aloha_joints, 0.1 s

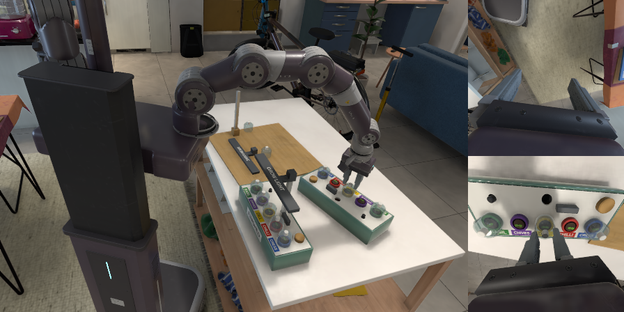R joints 75 62 14 64 13 34 -59, 222 -695 118, 15 -8 -98, 46 89 0, 29. L joints 45 15 30 92 0 44 -45, 337 462 296, 0 0 -100, 0 100 0, 94. Torso joints 837. Base. Camera -691 -436 803, 80 14 -58, 21 -97 6
[0.781, 0.255, 0.515, 1.598, -0.001, 0.774, -0.780, 1.00, 1.317, 1.084, 0.241, 1.118, 0.234, 0.592, -1.031, 0.31, 0.837, 0.000, 0.000, 0.000]

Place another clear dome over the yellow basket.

[0.781, 0.255, 0.515, 1.599, -0.001, 0.774, -0.780, 1.00, 1.315, 1.085, 0.241, 1.118, 0.227, 0.591, -1.026, 0.31, 0.837, 0.000, 0.000, 0.000]
